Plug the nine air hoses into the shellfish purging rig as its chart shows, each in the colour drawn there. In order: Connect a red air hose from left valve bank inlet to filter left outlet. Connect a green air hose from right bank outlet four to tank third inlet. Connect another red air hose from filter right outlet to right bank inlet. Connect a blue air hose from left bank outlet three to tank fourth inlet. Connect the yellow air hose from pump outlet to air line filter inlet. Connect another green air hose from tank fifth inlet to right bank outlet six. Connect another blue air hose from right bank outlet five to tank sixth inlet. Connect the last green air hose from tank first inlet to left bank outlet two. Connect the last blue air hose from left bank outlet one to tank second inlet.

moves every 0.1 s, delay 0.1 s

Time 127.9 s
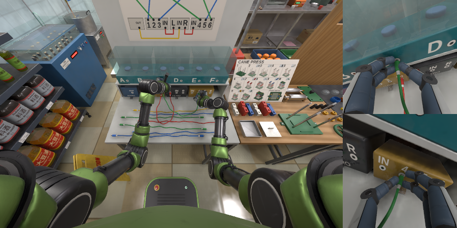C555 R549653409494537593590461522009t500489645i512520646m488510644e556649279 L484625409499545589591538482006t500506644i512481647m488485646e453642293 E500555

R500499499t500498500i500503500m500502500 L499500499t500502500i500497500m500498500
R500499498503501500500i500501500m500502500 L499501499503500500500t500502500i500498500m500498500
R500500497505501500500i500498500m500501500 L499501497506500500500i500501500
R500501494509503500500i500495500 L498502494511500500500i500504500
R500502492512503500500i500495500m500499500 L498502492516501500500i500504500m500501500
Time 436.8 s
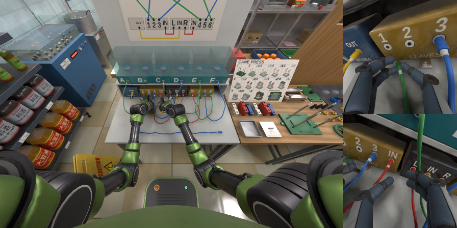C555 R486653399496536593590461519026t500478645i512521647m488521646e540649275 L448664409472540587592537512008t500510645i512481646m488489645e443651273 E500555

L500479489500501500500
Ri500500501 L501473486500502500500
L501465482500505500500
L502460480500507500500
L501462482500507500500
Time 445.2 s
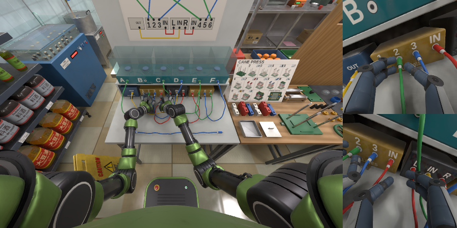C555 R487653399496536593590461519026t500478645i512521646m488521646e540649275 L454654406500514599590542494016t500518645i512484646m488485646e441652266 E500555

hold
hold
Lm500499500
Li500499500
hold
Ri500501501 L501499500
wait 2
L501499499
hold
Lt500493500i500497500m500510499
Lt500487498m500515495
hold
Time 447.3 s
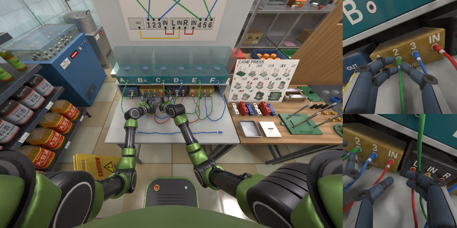C555 R487653399496536593590461519026t500478645i512521646m488521646e540649275 L454654406500514599590542494006t500509645i512480646m488491645e441652266 E500555

L501494502488498499500
L500493504489499494500
Ri500500501 L499496505493499491500
L499498508498500496500
L500500512500500504500
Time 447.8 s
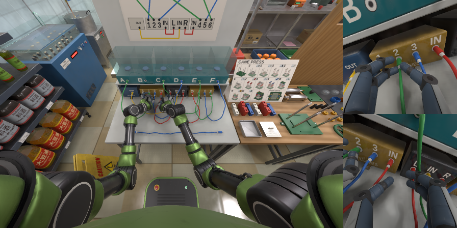C555 R487653399496536593590461519026t500478645i512521646m488521646e540649275 L454653406500526597593536490006t500509645i512480646m488491645e441652270 E500555

L500499512501500508500m500510495
Lm500517492
Lm500520489
hold
hold
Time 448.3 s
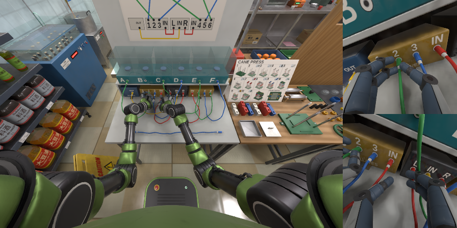C555 R486653399496536593590461519026t500478645i512521647m488521646e540649276 L454654408499526597591541490005t500508645i512480646m488491645e441651272 E500555

L498499516
L498498523
L497498525
L497498523m500514495
L498498514t500491497m500515495
L499498504
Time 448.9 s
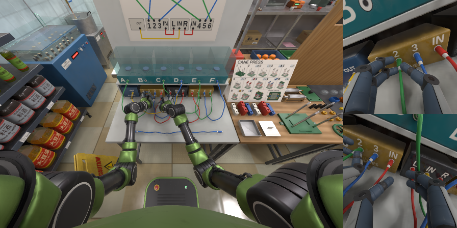C554 R486652400496536593590461519026t500478645i512521647m488521646e540650277 L454654411499527596591541489007t500509644i512480646m488491644e441651276 E500555

L499498497m500515495
L500498494m500516494
Ri500501499 L500498494m500518492
hold
hold
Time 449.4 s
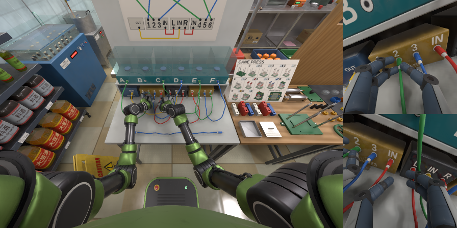C555 R487653399496536593590461519026t500478645i512521647m488521646e540649275 L454653407499526597591541490006t500509645i512480646m488492646e441651270 E500555

Ri500501500 L501498497m500510494
Lm500514491
Lt500491497m500518490
Ri500500501 Lm500520489
R500498498 Lt500507500i500503500m500497500
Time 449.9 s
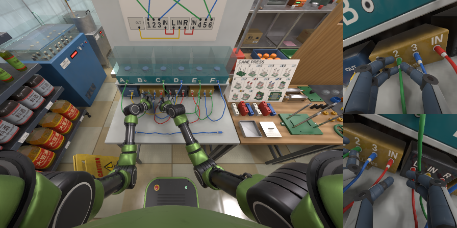C555 R487653398496536593590461519026t500478645i512521646m488521646e540649274 L454653407499525597591541490006t500509645i512480646m488492645e441651270 E500555

R500495493500501500500 L501499500t500516499i500499500m500484501
R500491486500503500500 L501499502t500517499m500481501
R500484474500505500500 Lt500509500m500487501
R500477465500508500500 Lt500501501m500497501
R500472456500510500500 L500498497m500502500
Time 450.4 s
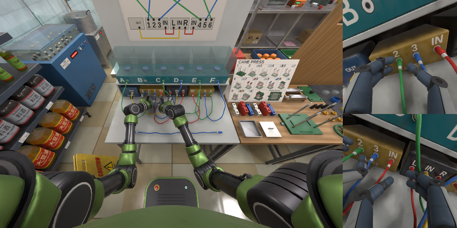C555 R486651395499536593590461517026t500478645i512521647m488521646e540650272 L454653407499525597591541490029t500524645i512480646m488477646e441651271 E500555

R502470454501512500500 L500495494m500503500
R509475461501515500500 L500490486t500499500
R516482471501518500500 L500484478
R525489480500520500500 L498479469500498500500
R531494484500521500500 L496477463500495500500
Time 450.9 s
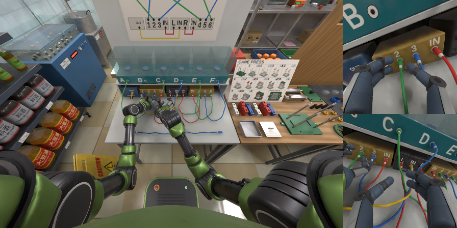C555 R489640378516536592592461500026t500478645i512521647m488521646e541652264 L454650404499525597591541490027t500523646i512479646m488479646e441652268 E500555

R537497484500521500500 L494479461499489499500
R542499482501521500500 L495483461499483499500
R546500479501521500500 L494486461499478499500
R549501477500521500500 L494488460500476499500
R551502475500521500500 L493489459500475499500
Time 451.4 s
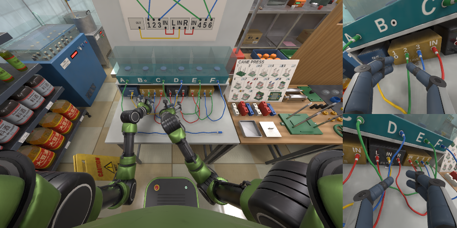C555 R505639371542535583588461472026t500478645i512521647m488521646e544653259 L452643388483527595591540505026t500523646i512479646m488479646e442654255 E500555

R551503474500521499500 L493491458500475499500
R552504473500520499500 L492493457500476498500
R552504473500520499500 L491495457499476498500
R552505473501520500500 L490497457499476498500
R551506473501520500500 L490499458499475499500
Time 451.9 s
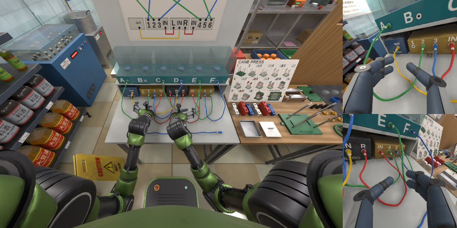C555 R527641360565535567575461448026t500478645i512521647m488521646e550654252 L448639371451528583585538537026t500523646i512479646m488479646e440654243 E500555

R551508473500520500500 L490501459500475499500
R551508473500520500500 L491503460500475499500
R551509474500520500500 L491505462500475499500
R550510475500520499500 L491508464499475499500
R547511476500521499500 L491511468499475499500
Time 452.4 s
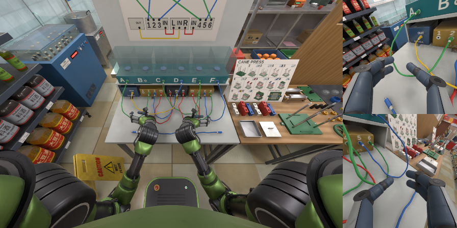C555 R550644349582535546557461428026t500478645i512521647m488521646e555654244 L443640353426530560567537564026t500523646i512479646m488479646e437654239 E500555

R544511478500521499500 L492513471499475498500
R540513482501521500500 L493516476499475498500
R535513485501521500500 L494518480499476499500
R529513489500520500500 L495520485499477499500
R522512492500518500500 L496520489499478499500
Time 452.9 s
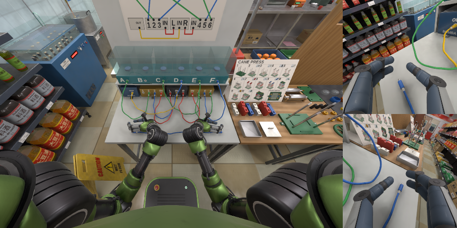C555 R569649339592535519533461414026t500478645i512521647m488521646e556654240 L439646341410533530541537583026t500523646i512479646m488479646e438654243 E500555

R516510495500514500500 L497517493499482499500
R510507497500510500500 L498513496500487499500
R505503498 L498507497500493499500
hold
hold
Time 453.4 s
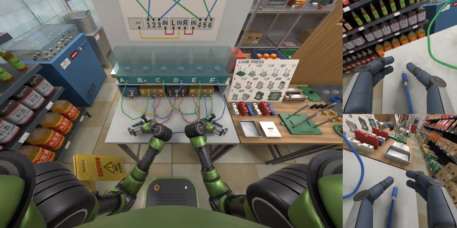C555 R576653337594535501515461409026t500478645i512521647m488521646e554654243 L438653337406534507520538590026t500523646i512479646m488479646e442654248 E500555

L500500499
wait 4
L499500499
hold
hold
R498506499t500504501i500495500m500496501 L501507499t500499500
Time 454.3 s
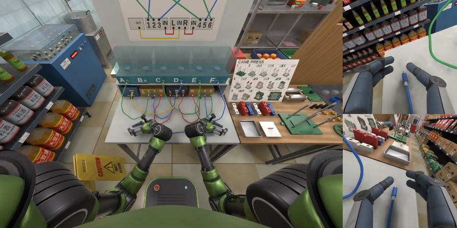C555 R576653337594535500515461409026t500478645i512521647m488521646e554654244 L437654337406534506520538590026t500523646i512479646m488479646e442654248 E500555

R496513499501500499500t500504501 L503513499500499500500t500491497i500506498m500506498
R495519498t500501500i500499500m500500501 L504518499t500496500i500503500m500503500
R495519498t500508497i500493498m500494498 L505519500500499500500t500494498i500505499m500505499
R496517499t500501500i500499500m500498500 L503517499t500485494i500512496m500512496
R497515499m500499500 L502515499t500498500i500502500m500501500
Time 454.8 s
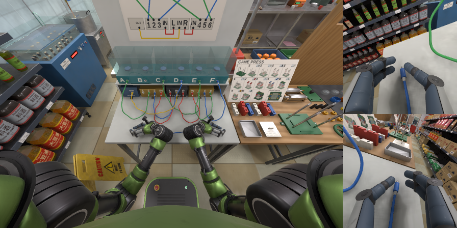C555 R574659337594534501514461409018t500482645i512517646m488518647e555654242 L438659337406534505519538591017t500517645i512483646m488483646e442654248 E500555

R499513499t500498501 L501513499t500492497i500507498m500506498
R500511499t500499500 L500512499t500509504i500494503m500495503
R500508499 L500508499t500509503
Lt500510504m500495502
Lt500509504m500498501
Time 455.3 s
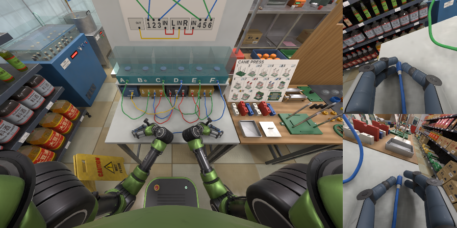C555 R574664337594534501514462409015t500484645i512516647m488516647e555654242 L439664337406534505519538591010t500512643i512486646m488485646e441654248 E500555

Rt500497501 L500503500499500500500t500510503
Lt500511503
Lt500503502i500497500m500509500
Rt500496501 Lt500493500m500518493
Lt500483495m500516493
Rt500495502 Lm500519491
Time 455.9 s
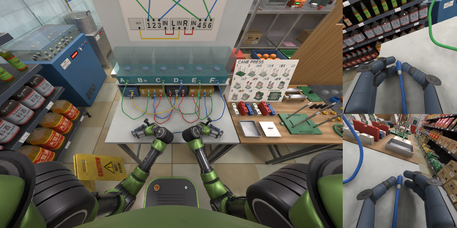C555 R574664337594533501514463408015t500484645i512516647m488516647e555654242 L439664338406534505519537591011t500512645i512482647m488487647e441654248 E500555

Lt500488496
Rt500494502
Lt500489496
hold
Rt500493502
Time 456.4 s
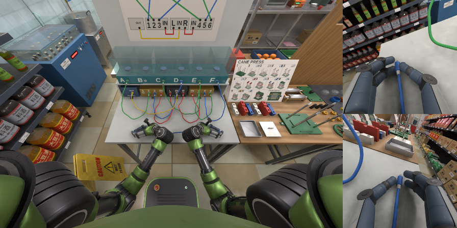C555 R574663337594533501514463408015t500484645i512516647m488516647e555654242 L439664338406534505519538590006t500506645i512481647m488485647e441654248 E500555

hold
Lm499520492
Rt500492502
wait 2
Rt500500501i500503500m500483494
R500504499t500519495
Ri500503500
Rm500483492
Rm500480490
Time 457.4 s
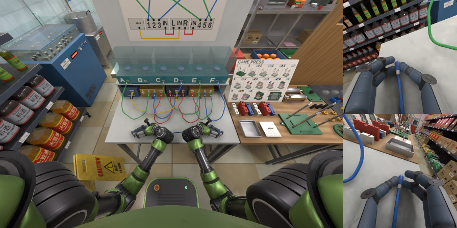C555 R573664337594534501515462409008t500490645i512519647m488511645e555654242 L439664337406534505519538590006t500506645i512481647m488485647e441654248 E500555

Rt500513495
Rt500514495
hold
hold
Rt500514494
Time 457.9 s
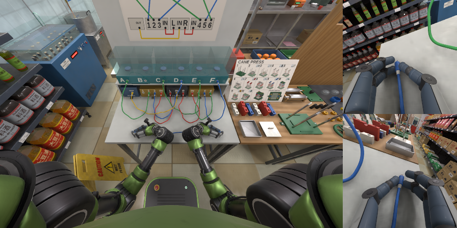C555 R573664337594534501515462409008t500491646i512520647m488511645e555654242 L439664337406534505519538590006t500506645i512481647m488485647e441654248 E500555

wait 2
R500495498 L500495498
R499488499500500501500 L500487499
R498478501500497501500 L502478501500503500500
R496470505500494500500 L503470505500506500500
R495464509500489500500 L505464509500511500500
R495460512501486500500 L505461512501514500500
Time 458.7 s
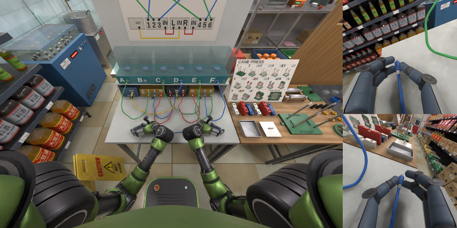C555 R573657338594534505519461410008t500491646i512520647m488511645e555654242 L440657338406534509523539589006t500506645i512481647m488485647e442654248 E500555

R496465512501486500500 L504465512501514500500
R497473509500489500500 L503473509500511500500
R498484505 L502484505
R499492502500497499500 L501492502500503500500
hold
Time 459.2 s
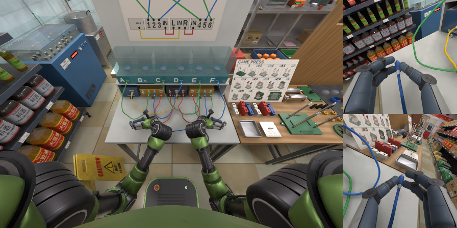C555 R571645343592535520533462414008t500491646i512520647m488511645e554654243 L442645343409534524537538585006t500506645i512481647m488485647e442654249 E500555

hold
hold
R492496501500497500500 L500497501500503501500
R484490505500493500500 L500493505500506501500
R470482510500487500500 L500487511500512500500
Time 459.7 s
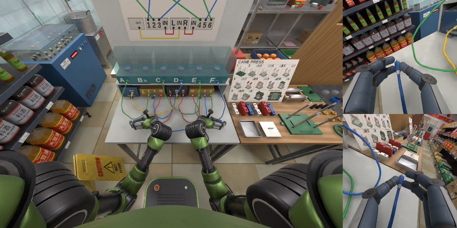C555 R570644343592534522534461414008t500491646i512520647m488511645e554654243 L442644343410534526538538584006t500506645i512481647m488485647e442654249 E500555

R459476514500482500500 L499482517500516500500
R449472517500479500500 L499480521500520500500
R444471519500478500500 L500481524500522500500
R442472520500479500500 L500483526500523500500
R441473521500479500500 L500487528500523500500
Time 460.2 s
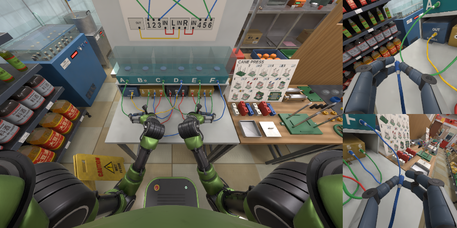C555 R551634350583534545556461427008t500491646i512520647m488511645e552654248 L442637352419534548558539571006t500506645i512481647m488485647e441654247 E500555

R440474521500480500500 L500490529500523500500
R440475521500480500500 L500494529500523500500
R440476521500480500500 L500497530501523501500
R440476521500480500500 L500499530501523501500
R439478521500480500500 L500502531501523500500
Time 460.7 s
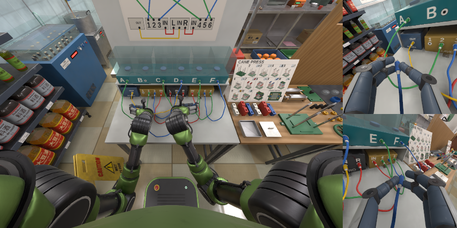C555 R525623360566534567575461446008t500491646i512520647m488511645e543653260 L442634366439534572578539548006t500506645i512481647m488485647e442654247 E500555

R439478521500480500500 L500505531500523500500
R440479522500479500500 L500509531500523500500
R440480523500479500500 L500511531500524500500
R440481524500479500500 L500513531500524500500
R440482524500479500500 L500515531500523500500
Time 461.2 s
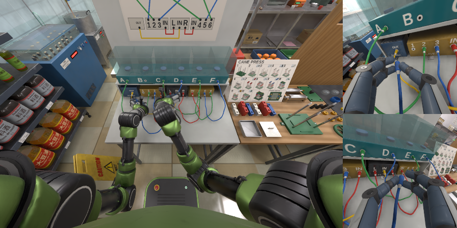C555 R498614370544534583587460471008t500491646i512520647m488511645e532649271 L443638380466534588590540519006t500506645i512481647m488485647e442654251 E500555

R441482525501478500500 L500517530500523500500
R442483526500477500500 L500519529500522500500
R444484526500476500500 L500523530500520500500
R447486527500476501500 L500526531500515500500
R451489528500478501500 L501524530500509500500
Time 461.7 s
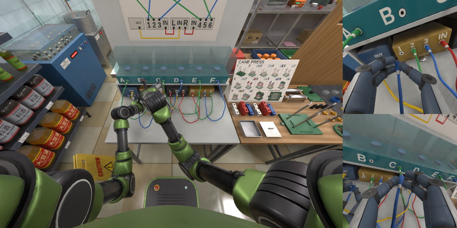C555 R472607382515533593591460500008t500491646i512520647m488511645e522642282 L443646393495534594591540490006t500506645i512481647m488485647e441653262 E500555

R456491528500482501500 L502519527
R465493525500488500500 L502512523
R476496520 L501507519
R487498511 L501504512
R495499504
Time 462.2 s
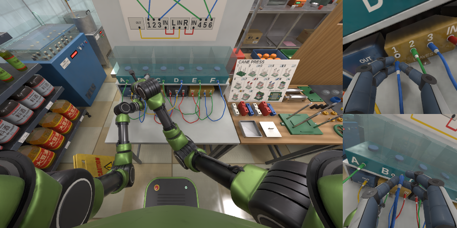C555 R456604393496534594590460518008t500491646i512520647m488511645e516635292 L444653404501534594591539485006t500506645i512481647m488485647e439651271 E500555

hold
R501499499
hold
hold
hold
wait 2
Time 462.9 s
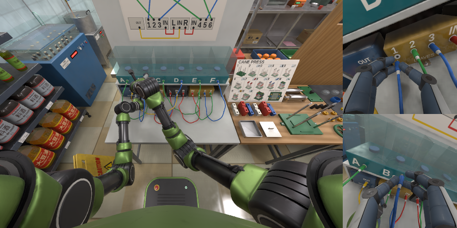C555 R455604394496534594590460518008t500491646i512520647m488511645e515634293 L444654405501534594591539485006t500506645i512481647m488485647e439651272 E500555

hold
L501498499
R502498498 L502498499
hold
hold
R501499499
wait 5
L501499500500500499500
L501499502499500497500
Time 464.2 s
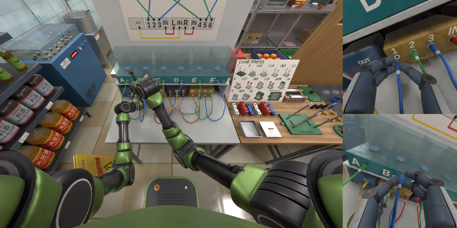C555 R455604393496534594590460518008t500491646i512520647m488511645e515634293 L444653405501534594591539485006t500506645i512481647m488485647e439651272 E500555

L501498503499499494500
L501498504498498492500
L501498504498498492500
L501498504499499493500
L500498504499500490500
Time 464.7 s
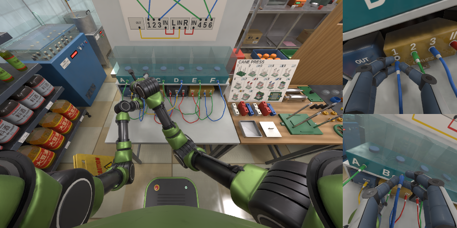C555 R455604393496534594590460518008t500491646i512520647m488511645e515634293 L444653406502536593594532486006t500506645i512481647m488485647e438650274 E500555

L500498505500500490500
L500499505500500502500
L502500505500500519500
L504501504500500532500
L504501504501500534500
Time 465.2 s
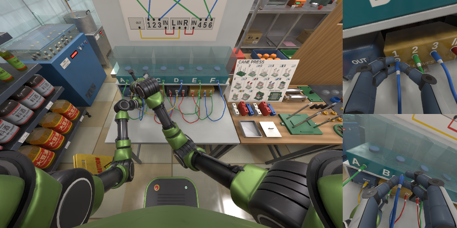C555 R455604393496534594590460518008t500491646i512520647m488511645e515634293 L444653408503536593595529486006t500506645i512481647m488485647e438650276 E500555

L502500504501500514500
L499499504500500490500
L496498504500500471500
L496498504500500468500
L498498504501500487500
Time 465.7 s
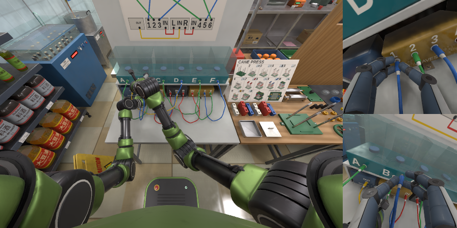C555 R455604394496534594590460518008t500491646i512520647m488511645e515634294 L444653409499537593591540486006t500506645i512481647m488485647e439649278 E500555

L502499504501500511500
L504500504501500529500
L504501504501500531500
L502499504500500513500
L500498503500500493500
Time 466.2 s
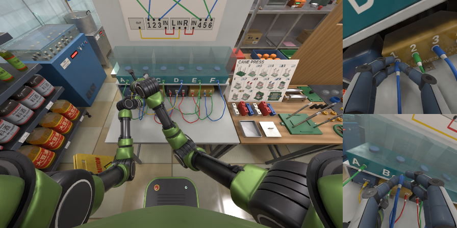C555 R455604394496534594590460518008t500491646i512520647m488511645e515634294 L444654410496536593587547486006t500505644i512481647m488485647e439649278 E500555

L499498501500500485500
L499499500
hold
L501499500
L501499500
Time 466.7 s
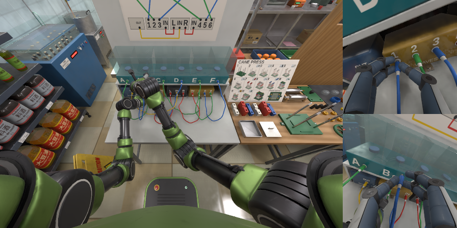C555 R455604394496534594590460518008t500491646i512520647m488511645e515634293 L444653409499537593591539486006t500506644i512481647m488485647e439649277 E500555

hold
hold
Lt500514501i500503500m500498499
L501499499t500516501
Lt500517501m500497499
L501500498t500511500
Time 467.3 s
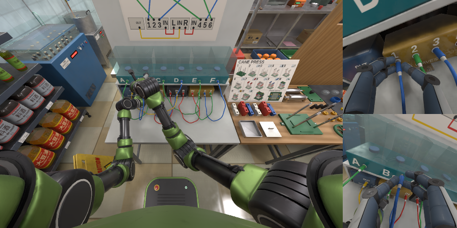C555 R455604393496534594590460518008t500491646i512520647m488511645e515634293 L444653409499536593591539486014t500515645i512483647m488485646e439649277 E500555

L501501496503500500500m500499500
L501502494507501500500
L500503491512501500500t500503501
L499504489516502501500t500502501m500501500
L499505489516501501500t500500501
